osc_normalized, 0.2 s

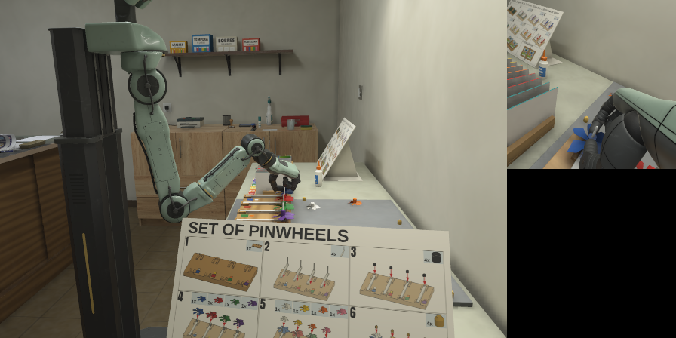R 520 229 66, 0 35 -94, 98 18 7, 2, tips 23 40 128, 25 68 130, 8 54 76, -13 52 67. Base. Camera 476 -1281 498, -5 97 -22, 100 5 -2

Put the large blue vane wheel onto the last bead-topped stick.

[0.000, 0.000, 0.000, 0.000, 0.000, 0.000, 0.94, 0.000, -0.013, 0.000, 0.000, 0.012, 0.000, 0.000, 0.000, 0.000, 0.000, 0.000, 0.000, 0.000, 0.000, 0.000]
